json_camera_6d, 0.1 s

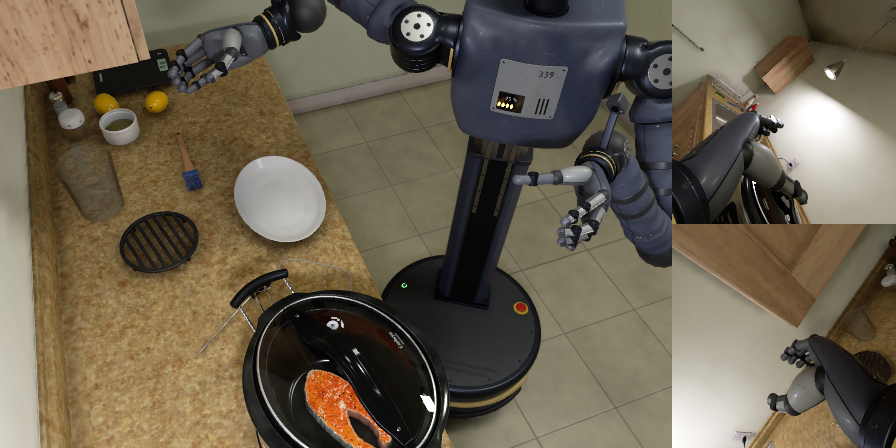R -221 -235 974, -37 77 -53, -90 -14 42, 58, tips 15 14 125, 21 86 126, 4 88 125, -12 88 122, -27 89 109. L 296 -33 883, -95 19 -26, -32 -58 75, 96, tips 15 12 123, 21 -106 124, 4 -106 125, -13 -107 122, -28 -104 102. Camera 1082, -1 -65 -76
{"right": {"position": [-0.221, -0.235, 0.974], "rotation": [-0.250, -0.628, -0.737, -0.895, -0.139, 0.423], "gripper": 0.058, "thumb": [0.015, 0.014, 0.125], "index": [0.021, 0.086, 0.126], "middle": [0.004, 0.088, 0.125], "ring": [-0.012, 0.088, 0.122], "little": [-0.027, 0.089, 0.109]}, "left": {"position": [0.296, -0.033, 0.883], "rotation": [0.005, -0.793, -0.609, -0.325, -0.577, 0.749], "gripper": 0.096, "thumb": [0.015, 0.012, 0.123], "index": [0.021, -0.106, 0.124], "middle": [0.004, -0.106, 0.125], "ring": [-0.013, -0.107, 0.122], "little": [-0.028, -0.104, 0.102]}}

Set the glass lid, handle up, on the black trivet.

{"right": {"position": [-0.217, -0.197, 1.010], "rotation": [-0.219, -0.551, -0.805, -0.939, -0.104, 0.327], "gripper": 0.064, "thumb": [0.015, 0.007, 0.125], "index": [0.021, 0.088, 0.125], "middle": [0.004, 0.087, 0.125], "ring": [-0.012, 0.088, 0.122], "little": [-0.027, 0.090, 0.109]}, "left": {"position": [0.296, -0.032, 0.883], "rotation": [0.005, -0.793, -0.609, -0.325, -0.577, 0.749], "gripper": 0.096, "thumb": [0.015, 0.012, 0.123], "index": [0.021, -0.106, 0.124], "middle": [0.004, -0.106, 0.125], "ring": [-0.013, -0.107, 0.122], "little": [-0.028, -0.104, 0.102]}}
